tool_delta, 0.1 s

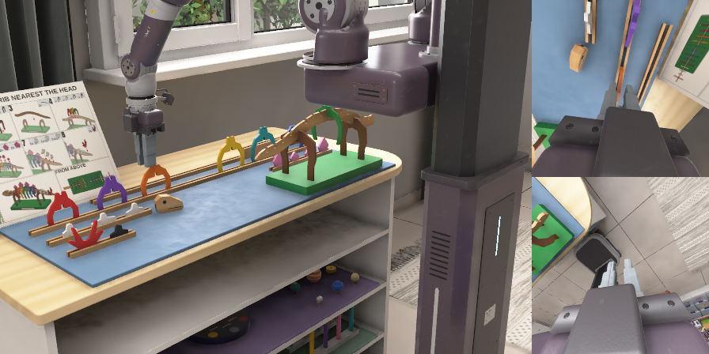R 496 271 1725, 0 100 0, 95 0 31, 16. L -288 440 1472, 0 100 0, -72 1 69, 16. Base. Camera 1280, -1 31 95, 100 2 0

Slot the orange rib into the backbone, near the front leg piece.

R500500500 L500500515 B500500500
